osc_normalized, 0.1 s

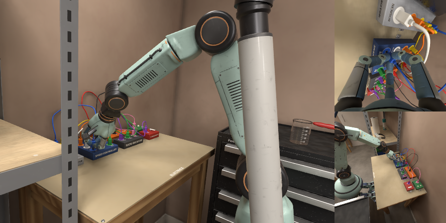R 544 58 59, 58 -14 -80, 78 -20 59, 7, tips 0 -9 144, 12 5 145, -12 6 145. Base. Camera -112 595 356, 53 -83 -19, -83 -55 8

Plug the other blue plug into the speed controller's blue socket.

[0.000, -0.001, -0.010, 0.000, 0.000, 0.000, 1.00, 0.000, 0.000, 0.000, 0.000, 0.007, 0.006, 0.000, 0.000, 0.000, 0.000, 0.000, 0.000]
